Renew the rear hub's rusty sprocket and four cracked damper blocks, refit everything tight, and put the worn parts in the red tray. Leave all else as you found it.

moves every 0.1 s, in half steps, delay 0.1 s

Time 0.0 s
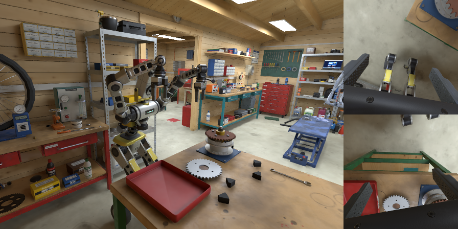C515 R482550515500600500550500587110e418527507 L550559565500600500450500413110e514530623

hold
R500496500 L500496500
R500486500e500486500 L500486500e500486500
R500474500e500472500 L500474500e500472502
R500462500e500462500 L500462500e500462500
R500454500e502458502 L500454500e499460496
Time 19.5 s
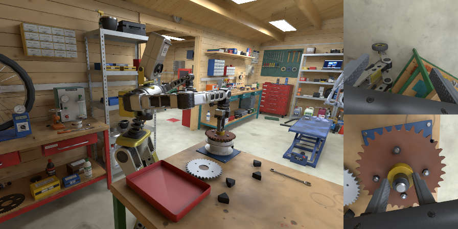C515 R574592503500600500563500577029e516540461 L537577632500600500589500455110e483553667

hold
R500484500500502500500
R496452499500506500500
R475440494500526500500
R434464485500558500500e471466445
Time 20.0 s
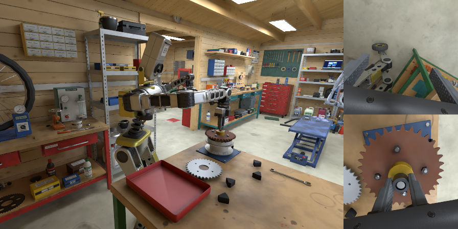C515 R574588503500600500565500576027e515538461 L537577632500600500589500455110e483553667

R400496480500584500500e458476421
R389524476500598502500e453494418
R388546477502602502500e451506424
R392564478502604502500e451510432
R396578479500608502500
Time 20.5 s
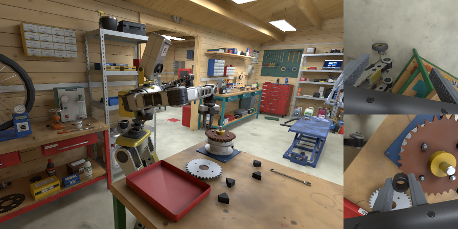C515 R550588499501600500599499512027e504534442 L537577632500600500589500455110e483554667

R404592481500610502500
R412600483502610500500
R431602487502598500500
R457602491500580500500
R480584496500550500500
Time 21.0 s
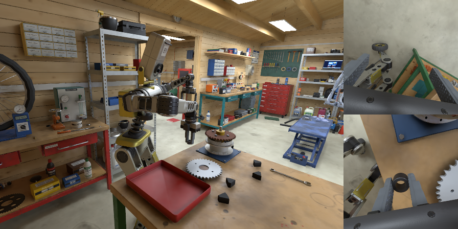C515 R526612494500600500566500425027e495542430 L537577632500600500589500455110e483554667

R494558499500520500500
R500530500
hold
R500500500
hold
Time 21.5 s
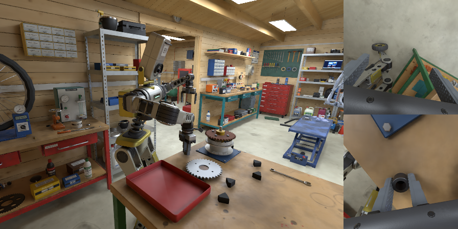C515 R523626493500600500547500412027e496550430 L537577632500600500589500455110e483554667

R500500500500500500511
hold
hold
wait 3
R500498500
R500474500500506500500
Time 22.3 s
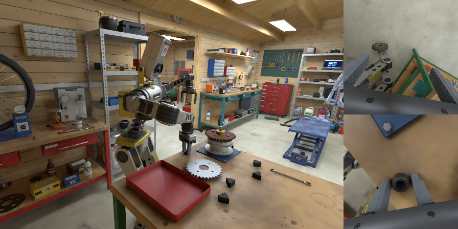C515 R523626493500600500547500412038e496550430 L537577632500600500589500455110e483554667

R502440500500514500491e496464499
R520410500500546500500e498448502
R541394501500582500484e502446509
R561388503500600500500e510446519
R573392504500604500500e518448529
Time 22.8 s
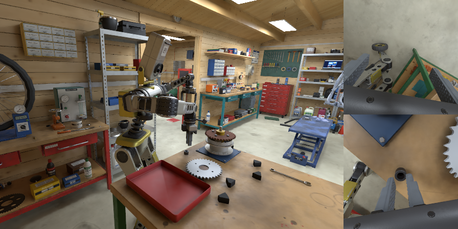C515 R526612493500600500525500403021e495540431 L537577632500600500589500455110e483554667

R591410504500606500500e528454541
R610432504500606500500e537462553
R618448503500604500500
R616458503500600500500
R584492502500582500500
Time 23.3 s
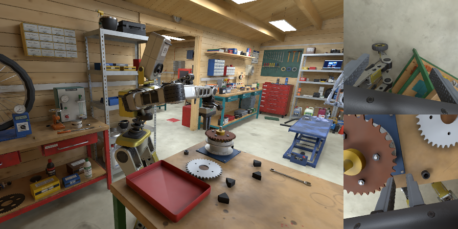C515 R554586494500600500426500432021e503529443 L537577632500600500589500455110e483554667

R543528501500560498500
R515534499498534498500
R502516498498514498500
hold
hold
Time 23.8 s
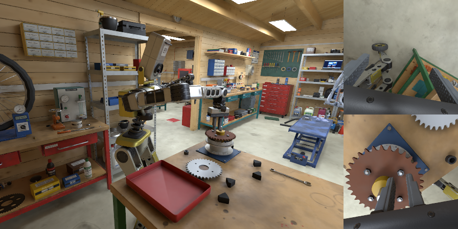C515 R565588495500600500403500474021e509530450 L537577632500600500589500455110e483554667

R500522500500498500500
R500542500
R500546498500498502500
R500534498
R500518500
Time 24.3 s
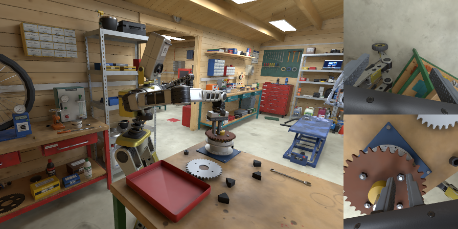C515 R565595494500600500404500474021e509533450 L537577632500600500589500455110e483554667

R500506502500500500479
hold
hold
hold
R500500500502492500500
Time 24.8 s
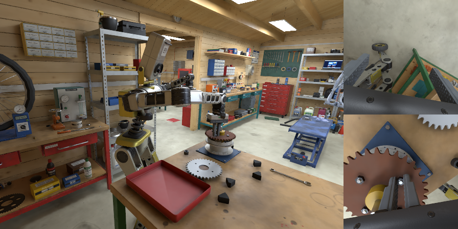C515 R565597494500600500404499473012e510535450 L537577632500600500589500455110e483554667

R500500500502452500500
R500500500500410500500
R500500500500388498500
R500500500500384498500
R500500500500384500500
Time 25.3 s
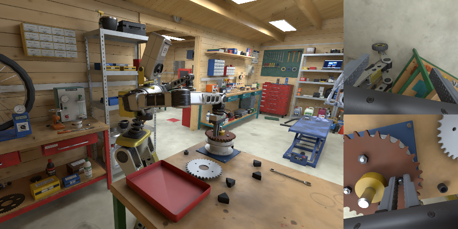C515 R565597495500600500441500419012e510536449 L537577632500600500589500455110e483554667

R500500500500386500500
R500500500500386500500
R500500500500384500500
R500500500500384500500
R500500500500384500500e500500500
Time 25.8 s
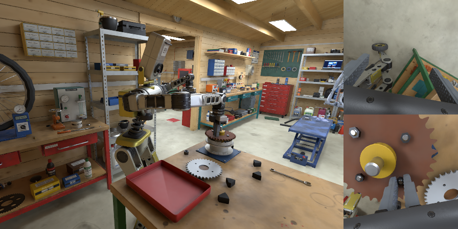C515 R565597495500600500542500409012e510539449 L537577632500600500589500455110e483554667

R500500500500384500500
R500500500500384500500
R500500500500386500500
R500500500500386500500
R500500500500384500500
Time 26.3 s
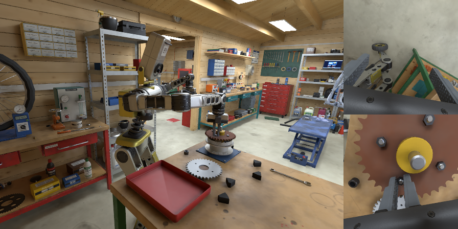C515 R565597495500600500600500493012e510540448 L537577632500600500589500455110e483554667

R500500500500384500500
R500500500500384500500
R500500500500384500500
R500500500500384500500
R500500500500384500500
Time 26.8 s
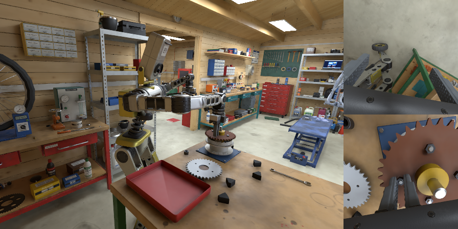C515 R565597495500600500553500585012e510542448 L537577632500600500589500455110e483554667

R500500500500386500500
R500500500500394500500
R500500500500432500500
R500500500500474500510
R500500500500496500507
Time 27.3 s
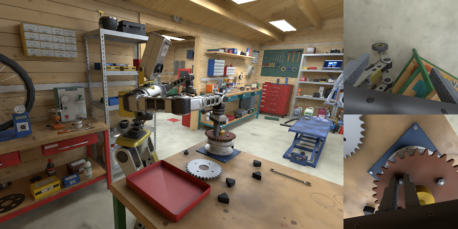C515 R565597495500600500474500597012e510544448 L537577632500600500589500455110e483554667

hold
hold
R500500500500508500500e502492502
R500498500500548500500
R500498500500592500500
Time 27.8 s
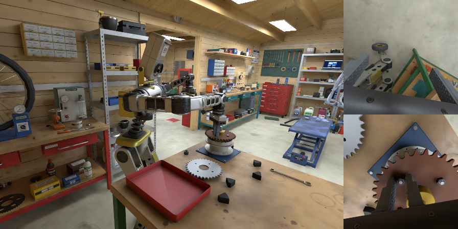C515 R565597494500600500479500598019e510543448 L537577632500600500589500455110e483554667

R500500500500614502500
R500500500500618502500
R500500500500618500500
R500500500500616500500
R500500500500616500500
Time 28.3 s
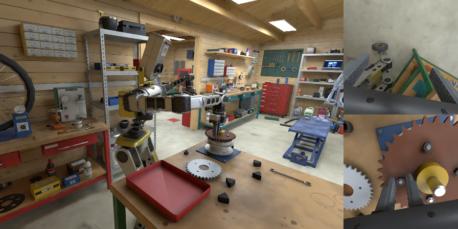C515 R565597495500600500574500567019e510542448 L537577632500600500589500455110e483554667

R500500500500618500500e498488500
R500500500500618500500
R500500500500618500500
R500502500500618500500
R500500500500618500500
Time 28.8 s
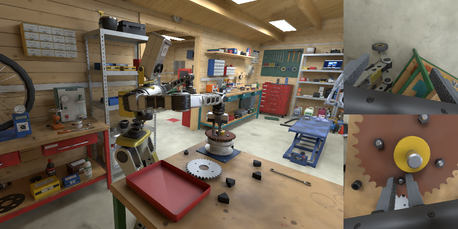C515 R565597495500600500594500466019e510540448 L537577632500600500589500455110e483554667

R500500500500618500500
R500500500500616500500
R500500500500616500500
R500500500500618500500e501486504
R500500500500618502500
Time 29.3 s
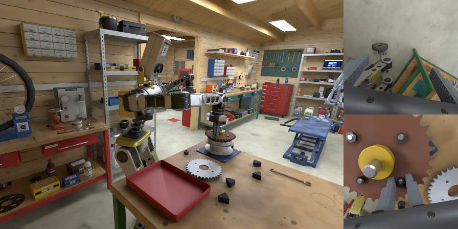C515 R565597495500600500513500401019e510539448 L537577632500600500589500455110e483554667

R500498500500618500500
R500498500500618500500
R500500500500618500500
R500502500500616502500
R500500500500616502500
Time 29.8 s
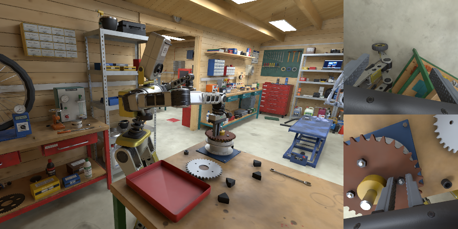C515 R565597495500600500418500443019e509536449 L537577632500600500589500455110e483554667

R500500500500618500500
R500500500498610500500
R500500500500570500500
hold
hold
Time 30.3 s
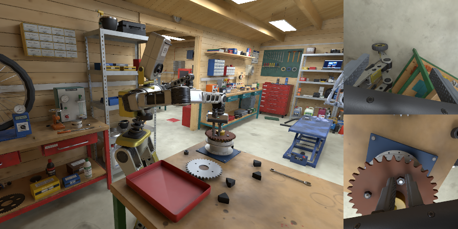C515 R565597495500600500403500524019e509534450 L537577632500600500589500455110e483554667

hold
R500500500500500500481
hold
hold
hold
R500500500500474500500
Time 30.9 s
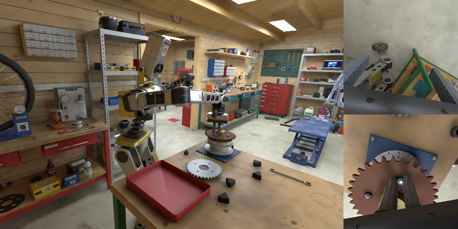C515 R565597495500600500403500524012e509534449 L537577632500600500589500455110e483554667

R500500500500428500500
R500500500500394500500e500502500
R500500500500384500500
R500500500500382500500
R500500500500382500500
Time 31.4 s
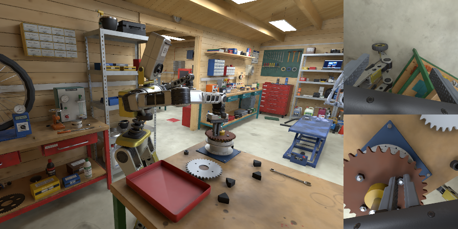C515 R565597495500600500409500459012e509535449 L537577632500600500589500455110e483554667

R500500500500382500500
R500500500500384500500
R500500500500384498500
R500500500500382498500
R500500500500382500500
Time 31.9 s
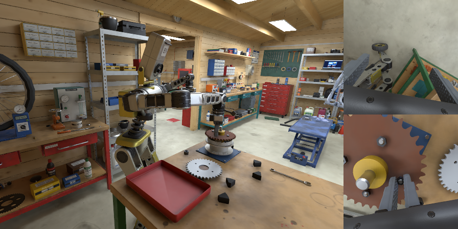C515 R565597495500600500494500400012e510538449 L537577632500600500589500455110e483554667

R500500500500382500500
R500500500500382500500
R500500500500382500500
R500500500500384500500e500498500
R500500500500384500500
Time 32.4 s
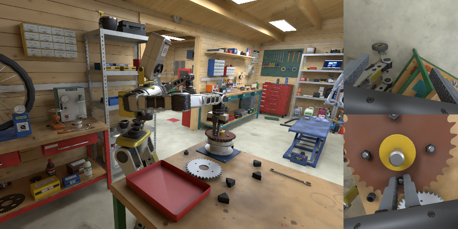C515 R565597495500600500586500450012e510540448 L537577632500600500589500455110e483554667

R500500500500382500500
R500500500500382500500
R500500500500382500500
R500500500500382500500
R500500500500382500500
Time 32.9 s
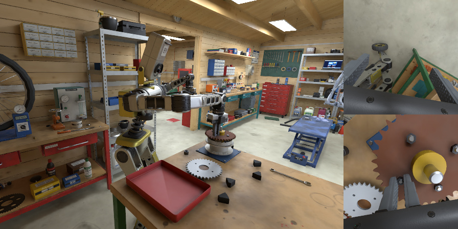C515 R565597495500600500585500553012e510541448 L537577632500600500589500455110e483554667

R500500500500382500500
R500500500500382500500
R500500500500384500500
R500500500500410500500
R500500500500454500500
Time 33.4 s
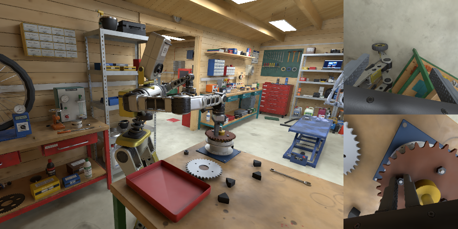C515 R565597495500600500492500600012e510543448 L537577632500600500589500455110e483554667

R500500500500488500510
R500500500500500500507
hold
hold
R500500500500526500500
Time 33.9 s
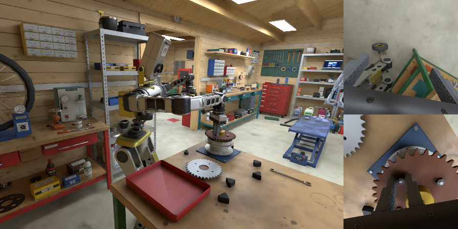C515 R565597495500600500473500596019e510543448 L537577632500600500589500455110e483554667

R500500500500572500500
R500500500500604500500e502490502
R500500500500616500500
R500498500500618500500
R500500500500618502500
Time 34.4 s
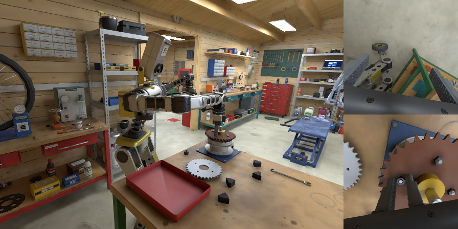C515 R565597495500600500538500592019e510542448 L537577632500600500589500455110e483553667

R500500500500618502500
R500500500500618500500
R500500500500618500500
R500500500500616500500e498490500
R500500500500616500500
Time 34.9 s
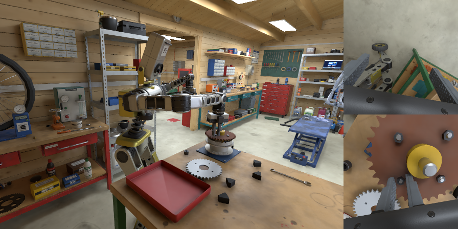C515 R565597495500600500600500508019e510541448 L537577632500600500589500455110e483553667

R500500500500618500500
R500500500500618500500
R500500500500618500500
R500500500500618500500
R500500500500618500500
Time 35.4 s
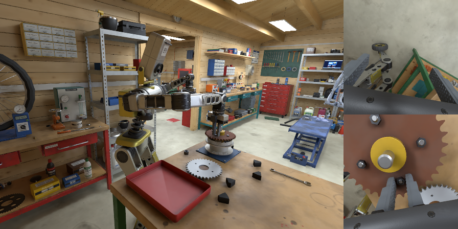C515 R565597495500600500563500422019e510539448 L537577632500600500589500455110e483553667

R500500500500618500500e501486504
R500500500500616500500
R500498500500616500500
R500500500500618502500
R500500500500618502500
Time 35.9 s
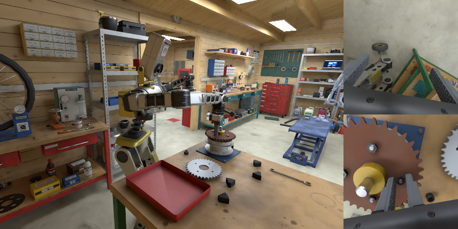C515 R565597495500600500450500413019e509537449 L537577632500600500589500455110e483554667

R500500500500618500500
R498500500500618500500
R500500500500618500500
R500500500500590500500e501484506
R500500500500544500500
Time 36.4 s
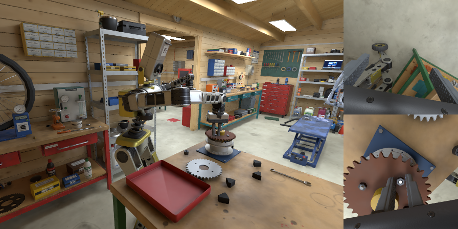C515 R565597494500600500400500505019e509534449 L537577632500600500589500455110e483554667

hold
hold
R500500500500500500481
hold
hold
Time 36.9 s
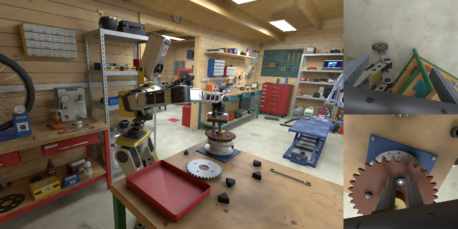C515 R565597494500600500403500524018e509533450 L537577632500600500589500455110e483554667

hold
R500500500500492500500
R500500500500452500500
R500500500500408500500
R500500500500386500500
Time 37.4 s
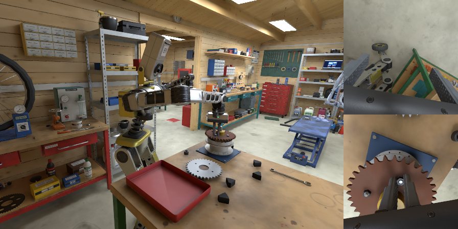C515 R565597494500600500401500510012e509533450 L537577632500600500589500455110e483554667

R500500500500382500500
R500500500500382500500
R500500500500384500500
R500500500500384500500
R500500500500382500500
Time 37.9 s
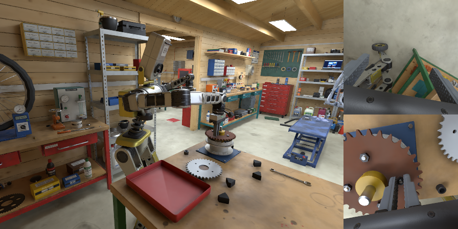C515 R565597494500600500444500417012e509537449 L537577632500600500589500455110e483554667

R500500500500382500500
R498500500500382500500
R498500500500382500500
R498500500500382500500
R500500500500382500500e500500500
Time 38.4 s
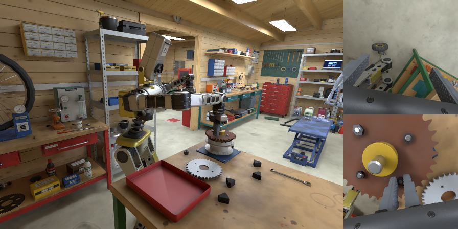C515 R565597495500600500548500412012e510539449 L537577632500600500589500455110e483554667

R500500500500384500500
R500500500500384500500
R500500500500382500500
R500500500500382500500
R500500500500382500500
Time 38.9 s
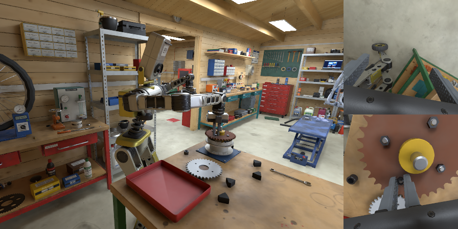C515 R565597495500600500600500501012e510540448 L537577632500600500589500455110e483554667

R500500500500382500500
R500500500500382500500
R500500500500382500500
R500500500500384500500
R500500500500384500500
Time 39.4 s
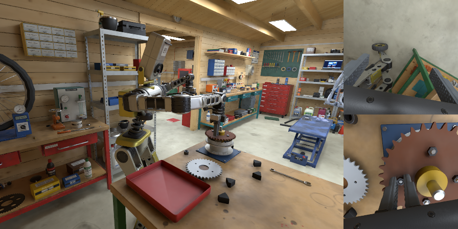C515 R565597495500600500545500589012e510542448 L537577632500600500589500455110e483554667

R500500500500390500500
R500500500500430500500
R500500500500474500510
R500500500500496500507
hold
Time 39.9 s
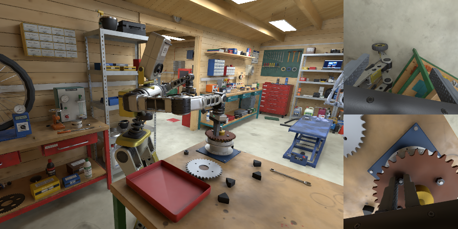C515 R565596494500600500473500596012e510543448 L537577632500600500589500455110e483554667

hold
R500500500500508500500
R500500500500548500500e502492502
R500500500500592500500
R502498500500614500500
